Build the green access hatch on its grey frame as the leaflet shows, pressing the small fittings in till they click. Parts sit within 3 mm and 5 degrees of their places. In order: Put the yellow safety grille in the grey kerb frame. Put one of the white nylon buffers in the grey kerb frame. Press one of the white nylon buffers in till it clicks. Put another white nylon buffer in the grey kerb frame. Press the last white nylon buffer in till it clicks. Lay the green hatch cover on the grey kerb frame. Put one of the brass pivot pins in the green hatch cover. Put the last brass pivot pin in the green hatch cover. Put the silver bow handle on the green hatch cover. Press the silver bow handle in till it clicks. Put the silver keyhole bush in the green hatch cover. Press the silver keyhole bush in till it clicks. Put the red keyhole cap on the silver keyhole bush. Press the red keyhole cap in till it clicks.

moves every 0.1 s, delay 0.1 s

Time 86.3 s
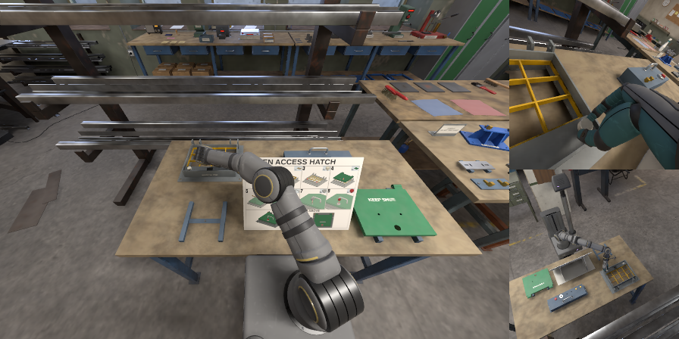C548 R471653391489597523586498550008t513524604i513552605m506537553e514588316 E500549

R501504500
R501504500
hold
hold
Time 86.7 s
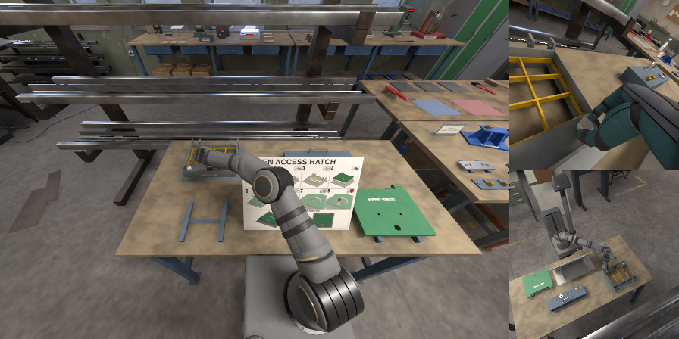C548 R471654391489597523586498550008t513524604i513552605m506537553e513588317 E500549

hold
hold
Rt500503499i501496499
Rt499500500i500499500
Rt500499500i500501500
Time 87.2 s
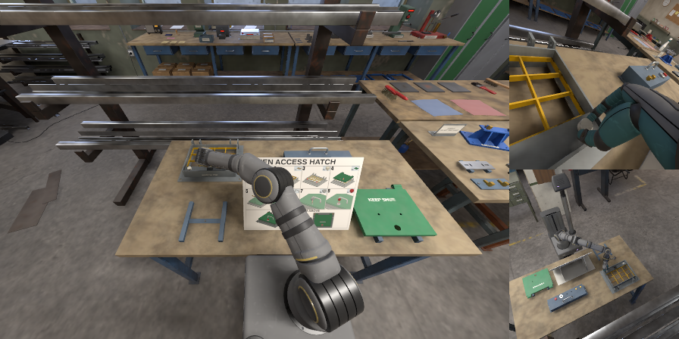C548 R471655391489597523586498550009t513523604i513552606m506537553e513589317 E500549

Rt500499500i499502500
Rt501498500i500503500
Rt501497500i500503500
Rt500496500i500506500m500500502
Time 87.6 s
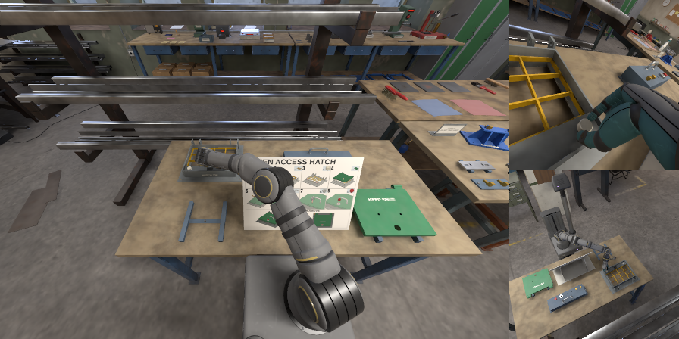C548 R471655391489597523586498550012t513522604i513554606m506537553e513589317 E500549

Rt499498500m500500505
hold
Rm499500505
R501498500m499500505
